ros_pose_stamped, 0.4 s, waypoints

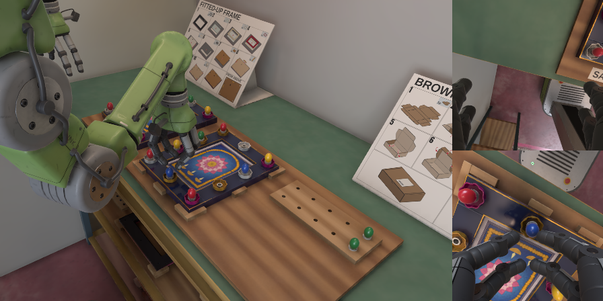R 378 -55 83, 0 0 -100, -43 90 0, 19, tips 19 -16 145, 18 18 145, -18 10 143, -18 -10 143. L 336 459 168, 0 0 -100, 17 -99 0, 126, tips 18 74 147, 18 -74 147, -18 -74 147, -18 74 147. Base. Camera -29 -627 584, 59 59 -56, 73 -68 5
right_pose: {position: {x: 0.3775, y: -0.0545, z: 0.0831}, orientation: {x: -0.222, y: 0.975, z: -0.001, w: 0.000}}
right_gripper: {position: 0.0185}
right_thumb: {thumb_x: 0.0185, thumb_y: -0.0161, thumb_z: 0.1451}
right_index: {index_x: 0.0184, index_y: 0.0184, index_z: 0.1451}
right_middle: {middle_x: -0.0184, middle_y: 0.0096, middle_z: 0.1426}
right_ring: {ring_x: -0.0184, ring_y: -0.0097, ring_z: 0.1426}
left_pose: {position: {x: 0.3362, y: 0.4587, z: 0.1682}, orientation: {x: 0.996, y: 0.085, z: 0.000, w: 0.001}}
left_gripper: {position: 0.1261}
left_thumb: {thumb_x: 0.0184, thumb_y: 0.0740, thumb_z: 0.1466}
left_index: {index_x: 0.0184, index_y: -0.0741, index_z: 0.1465}
left_middle: {middle_x: -0.0184, middle_y: -0.0741, middle_z: 0.1465}
left_ring: {ring_x: -0.0184, ring_y: 0.0741, ring_z: 0.1465}
base: {forward: 0.0000, left: 0.0000, turn_left: 0.000}

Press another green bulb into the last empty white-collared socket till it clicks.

right_pose: {position: {x: 0.4435, y: -0.1872, z: 0.0967}, orientation: {x: -0.183, y: 0.983, z: -0.001, w: 0.001}}
right_gripper: {position: 0.0229}
right_thumb: {thumb_x: 0.0185, thumb_y: -0.0197, thumb_z: 0.1462}
right_index: {index_x: 0.0184, index_y: 0.0201, index_z: 0.1462}
right_middle: {middle_x: -0.0184, middle_y: 0.0193, middle_z: 0.1461}
right_ring: {ring_x: -0.0184, ring_y: -0.0197, ring_z: 0.1463}
left_pose: {position: {x: 0.3363, y: 0.4585, z: 0.1680}, orientation: {x: 0.996, y: 0.085, z: 0.000, w: 0.001}}
